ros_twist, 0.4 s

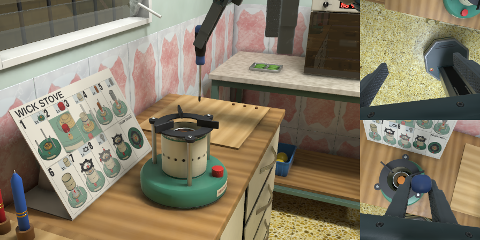R 570 -45 1248, 42 -12 -90, -24 -97 1, 33. L 435 274 1319, 0 0 -100, 0 -100 0, 128. Base. Camera 563 993 1455, 6 -92 -38, -100 -6 0

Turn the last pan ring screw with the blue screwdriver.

right_twist: {linear: {x: 0.210, y: 0.044, z: -0.017}, angular: {x: 0.01, y: -0.01, z: 0.19}}
right_gripper: {position: 0.026}
left_twist: {linear: {x: 0.001, y: 0.000, z: -0.001}, angular: {x: 0.00, y: 0.00, z: 0.00}}
left_gripper: {position: 0.128}
cmd_vel: {linear: {x: 0.000, y: 0.000}, angular: {z: 0.000}}
